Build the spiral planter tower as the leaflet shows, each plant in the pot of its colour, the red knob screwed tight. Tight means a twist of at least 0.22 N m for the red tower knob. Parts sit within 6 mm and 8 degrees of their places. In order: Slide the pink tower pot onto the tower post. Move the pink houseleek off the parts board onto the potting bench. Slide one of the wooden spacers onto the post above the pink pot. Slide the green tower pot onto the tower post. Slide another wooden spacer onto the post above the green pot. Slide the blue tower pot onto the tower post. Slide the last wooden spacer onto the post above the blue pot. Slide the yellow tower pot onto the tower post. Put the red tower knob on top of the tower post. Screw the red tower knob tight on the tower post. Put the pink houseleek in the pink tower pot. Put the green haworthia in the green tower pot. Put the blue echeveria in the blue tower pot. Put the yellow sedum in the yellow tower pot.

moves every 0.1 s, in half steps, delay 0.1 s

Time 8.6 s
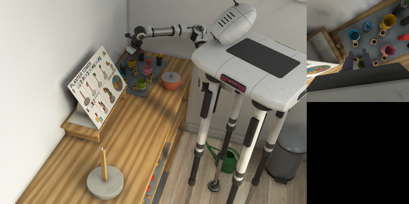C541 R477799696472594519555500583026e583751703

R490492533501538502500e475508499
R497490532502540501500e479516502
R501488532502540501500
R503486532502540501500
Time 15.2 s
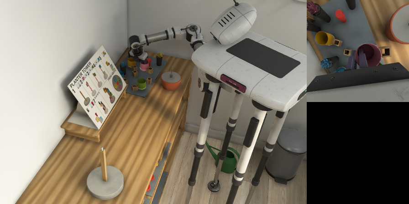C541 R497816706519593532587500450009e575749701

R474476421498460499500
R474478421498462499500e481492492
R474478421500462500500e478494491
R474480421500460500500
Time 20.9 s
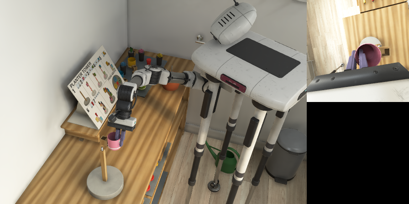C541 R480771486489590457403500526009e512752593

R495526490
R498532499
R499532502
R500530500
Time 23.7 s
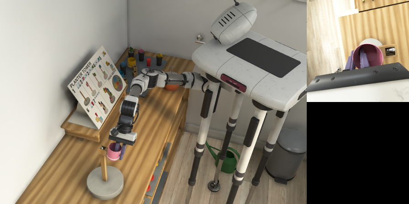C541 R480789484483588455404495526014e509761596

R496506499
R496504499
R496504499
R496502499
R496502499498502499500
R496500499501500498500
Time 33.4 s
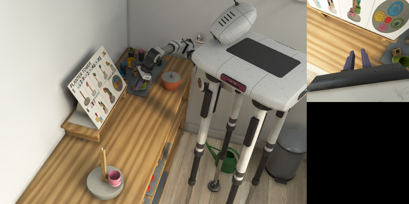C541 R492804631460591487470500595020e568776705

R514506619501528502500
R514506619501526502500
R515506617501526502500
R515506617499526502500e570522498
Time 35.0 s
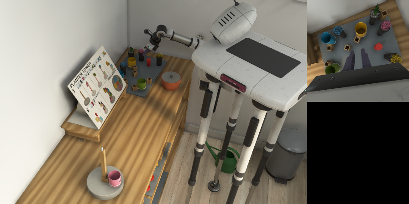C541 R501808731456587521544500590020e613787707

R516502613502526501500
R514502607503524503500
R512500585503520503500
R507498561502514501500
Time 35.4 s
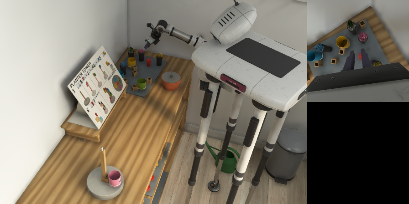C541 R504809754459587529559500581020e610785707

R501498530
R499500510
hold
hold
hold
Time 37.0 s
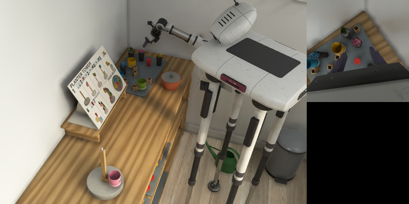C541 R504808760461586532563500578068e608784707

R470528522
R457544533
R454554536
R465562525
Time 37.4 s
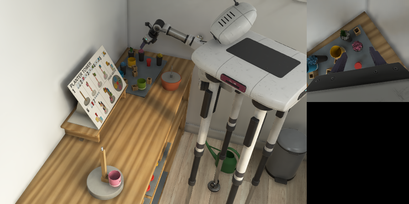C541 R499814764461586531563500578068e602786708

R484564512
R497556503
R500548500
R500528500
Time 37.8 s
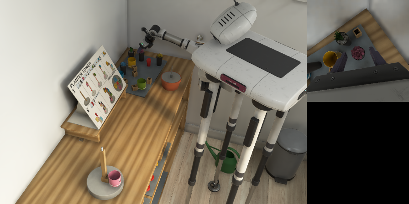C541 R494826767461586531563500578068e597791708

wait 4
R500500500500500500495
hold
R500500500500500500495
hold
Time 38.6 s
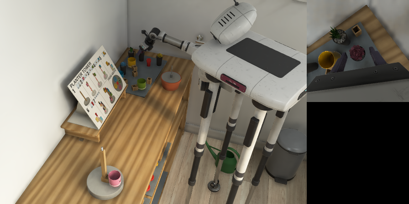C541 R494830767461586532563500578068e598793708

hold
R500500500500500500495
hold
R500500500500500500495
hold
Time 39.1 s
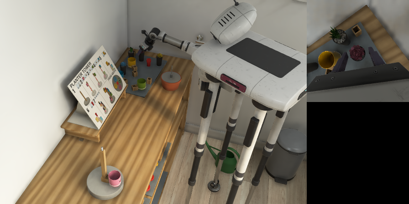C541 R494830767461586532563500578063e598793708

R500500500500500500495
hold
R500500500500500500495
R500500500500500500495
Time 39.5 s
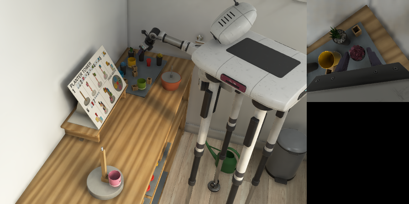C541 R494830767461586532563500578053e598793708

hold
R500500500500500500495
hold
R500486500500500500495
R501464498
R499440489500502500504
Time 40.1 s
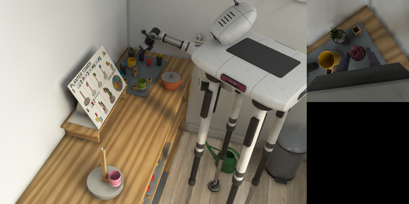C541 R494829767461586532563500578049e598792708

R499424477500506500500e501470502
R499418456500510500500
R497424432500512500500
R498432416500514500500
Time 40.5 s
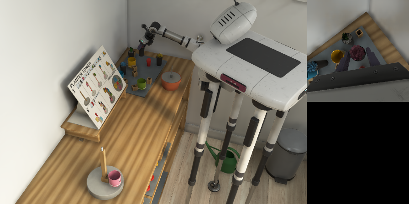C541 R494815762462586533566500575049e598786708

R497444405498516499500
R497454399498516499500
R496462396500516500500
R497470393500516500500
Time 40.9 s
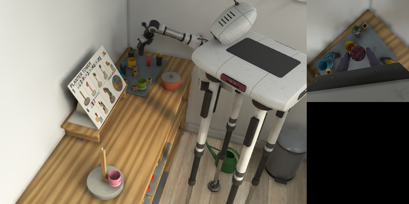C541 R494802743466586537574500568049e600780708

R496476390498516499500
R496484388498514499500
R494488388498514499500
R494492388498516499500e467464498
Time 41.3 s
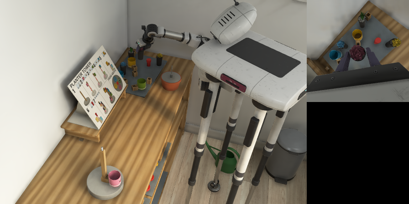C541 R494797720470586541581500559049e598775708

R494498388498516499500e464446495
R496504388500516500500e464424489
R497508386500516500500e457414483
R497512386498516499500e448424480
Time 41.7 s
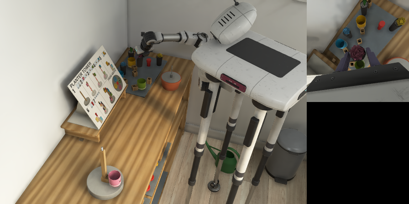C541 R494796697475586544587500550049e590764707

R496516388498514499500e433452480
R497522391498514499500
R497526393498516499500
R496532394498516499500
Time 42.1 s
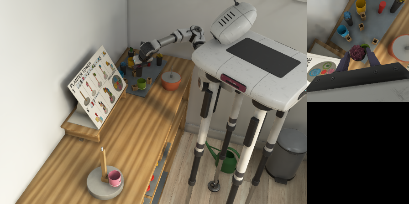C541 R494800674479586547592500540049e577753703

R496538394500516500500
R498546397500516500500
R496554401498516499500e405482448
R496560409498514499500e412484446
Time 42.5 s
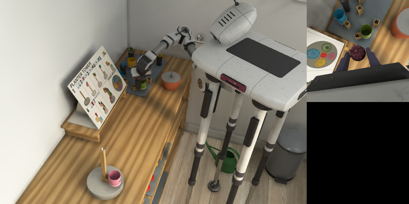C541 R494807652485586549596500529049e557752696

R498564418500514500500
R499564433498512499500
R499552456498510499500
R499532475
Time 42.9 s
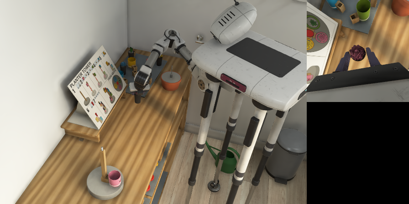C541 R494821634490586550598500519049e540752685

R501514490500502500500
hold
hold
hold
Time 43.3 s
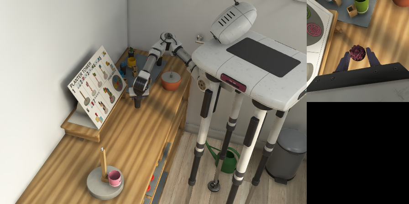C541 R494825631492586550599500516049e536754683

hold
R500518500
R500534500
R501538498
R501528498
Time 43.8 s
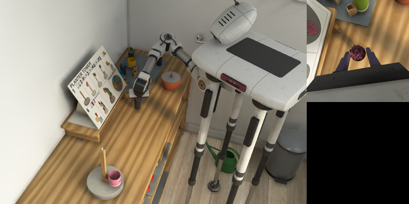C541 R494828631492586550599500516049e535756683

R500516500
hold
hold
R500504500500500500511
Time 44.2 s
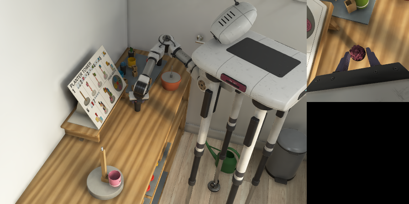C541 R494832631492586550599500516049e534758682

hold
hold
hold
R500504500498500501500
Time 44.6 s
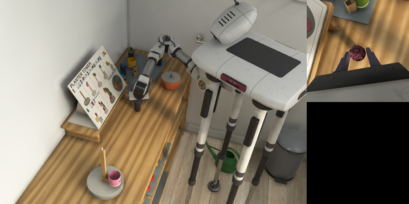C541 R494832631492586550599500516056e534758682

R500500500
R500486500
R499462502
R499440502
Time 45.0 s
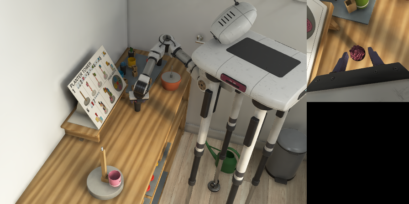C541 R494831631492586550599500516060e534758683

R501428502
R507426519
R515428546
R522440573
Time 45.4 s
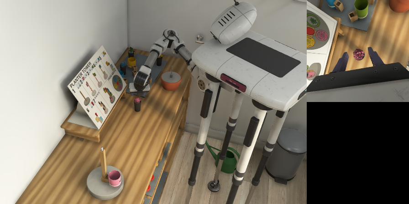C541 R495816634491586549599501516060e539750684

R528458594502498499500e593488551
R531476605504494499500
R529486611506486502500
R527492611506478502500
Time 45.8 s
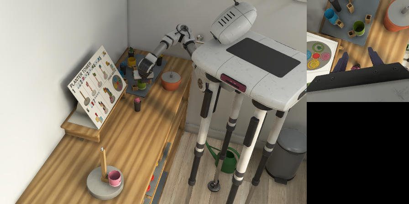C541 R500808654490586550598500519060e558747694

R525496612508474502500
R523498611510474503500
R521500611510474503500
R518504612510474503500
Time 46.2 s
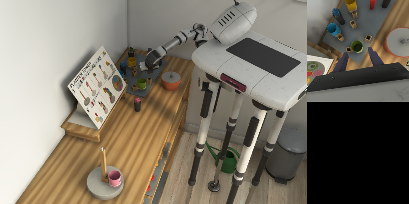C541 R504807677479583552593501537060e584749703

R517506612510474503500
R515508611507474504500
R514510613507474504500
R512512612507474504500
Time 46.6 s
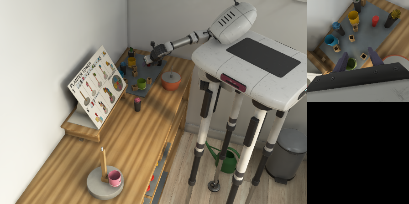C541 R507809701467579551584500554060e608755704

R508512611508474507500
R504514610508472507500
R502516611507472506500
R498518610507474506500
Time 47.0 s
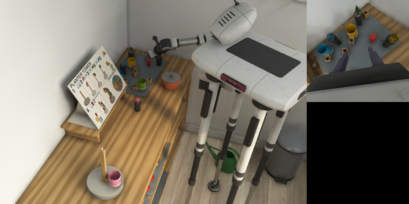C541 R508811724454575548572500569060e624763702

R492520610506474508500
R486522609506474508500
R482524607504474507500
R473526605504474507500
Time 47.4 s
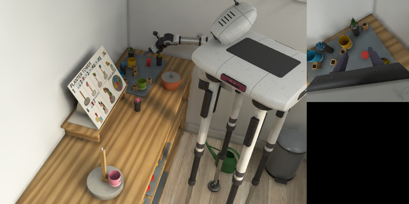C541 R506815747443571541558500581060e629772701

R465528602506474508500
R455532595506474508500
R446532588504474507500
R445528571502478507500
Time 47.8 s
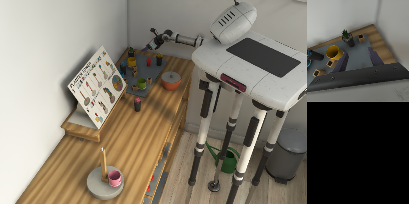C541 R498821768432567531541500591060e620781705

R452522548503484505500
R467514526501490502500
R483506509
hold
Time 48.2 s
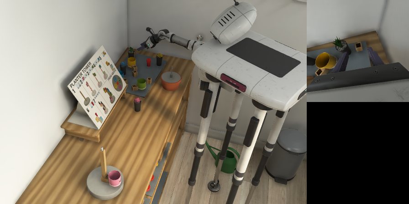C541 R490825778427564524531500595060e605790707

hold
hold
hold
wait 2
R499500498
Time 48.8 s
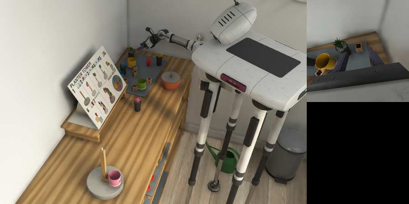C541 R490825777427564524532500595060e605790707

hold
R498500499
hold
hold
R500500500500500500495
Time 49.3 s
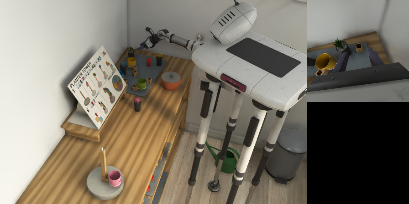C541 R489825777427564524532500595060e604790707

hold
R500500500500500500495
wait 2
R500500500500500500495
hold
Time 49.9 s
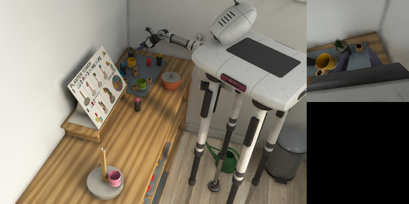C541 R489825777427564524532500595050e604790707

R500500500500500500495
hold
R500500500500500500495
hold
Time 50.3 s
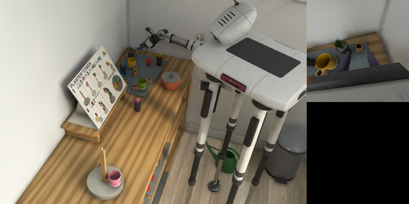C541 R489825777427564524532500595040e604790707

hold
R498502501
R490516505500498500500
R480534511
R473544513500498500500
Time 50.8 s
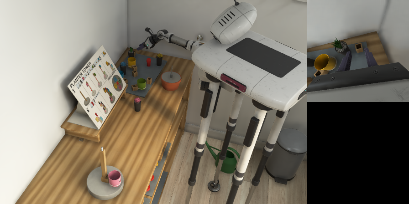C541 R488827778427564524531500595040e603791708

R471544514500498500500
R473536513
R476530510
R476526510
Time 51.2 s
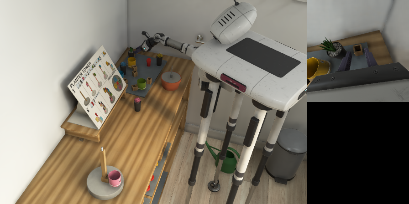C541 R482836781427564523530500596040e594795707

R474526509
R475526507
R479522506
R488514505
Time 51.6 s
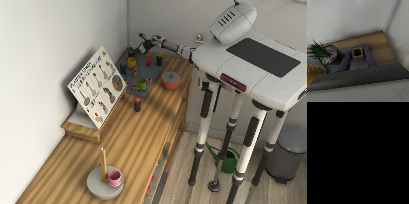C541 R477841782427564523530500595040e587798707

hold
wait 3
R500500500500500500460
hold
hold
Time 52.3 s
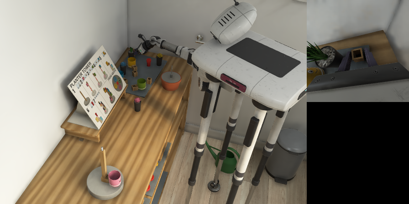C541 R476842782427564523530500595040e585799706

hold
hold
hold
R504488499
R516468496
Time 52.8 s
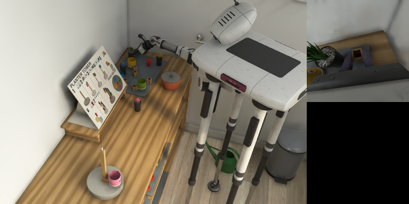C541 R476842782427564523530500595028e585799706

R529448494
R538438493
R547436483500500500500
R558438465500502500500
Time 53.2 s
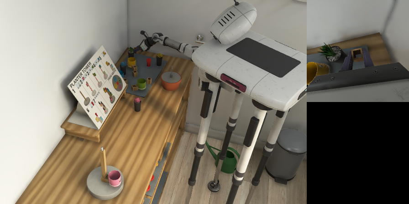C541 R481833781427564523530500595028e592794707

R559440443499506502500
R547444420499506502500
R531450403498506499500
R515456394498506499500
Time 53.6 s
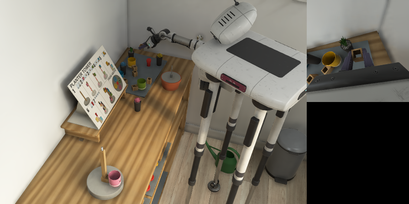C541 R493821771427563526534500594028e612786707

R504460390498506499500
R496464388498506499500
R492464389500506500500
R486466387500506500500
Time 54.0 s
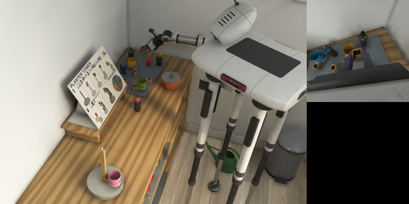C541 R495812749429564530538500592028e624775703

R483470388498506499500
R479472389498506499500
R477474389500506500500
R475474390500506500500
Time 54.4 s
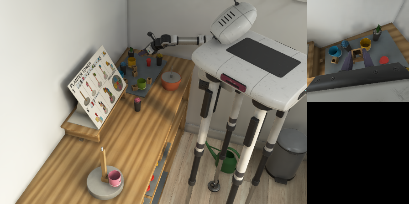C541 R493806725431564533543500590028e625768703

R473476389500506500500
R473478389500508500500
R471480389500508500500
R470482391498506499500e420466509
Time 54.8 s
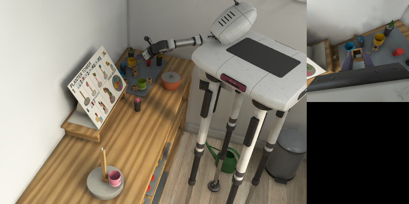C541 R488800702432564537548500588028e616764705

R468484390498506499500
R468486390500506500500
R466486392500508500500
R466488392500508500500
